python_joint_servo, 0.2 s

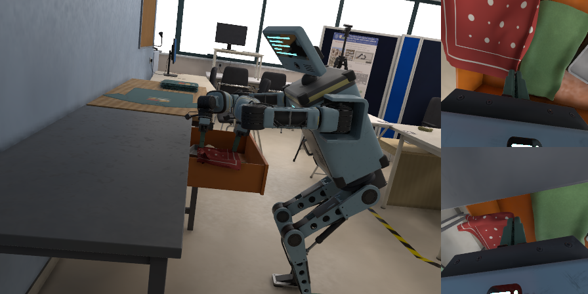R joints 112 22 -81 80 91 -73 55, 593 -29 148, 1 39 -92, -1 -92 -39, 2. L joints 119 6 -93 104 76 -97 98, 435 -23 150, 17 14 -98, 1 -99 -13, 3. Torso joints 294. Base. Camera 640 1613 618, -8 -96 -27, -99 5 13
right.servo_j([1.956, 0.384, -1.416, 1.388, 1.580, -1.270, 0.969])
right.gripper.move(0.002)
left.servo_j([2.079, 0.106, -1.617, 1.818, 1.325, -1.697, 1.711])
left.gripper.move(0.003)
torso.move(0.294)
base.move(0.000, 0.000, 0.000)

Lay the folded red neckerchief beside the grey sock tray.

right.servo_j([1.911, 0.441, -1.428, 1.401, 1.575, -1.227, 0.913])
right.gripper.move(0.005)
left.servo_j([2.045, -0.004, -1.667, 1.693, 1.293, -1.702, 1.712])
left.gripper.move(0.005)
torso.move(0.293)
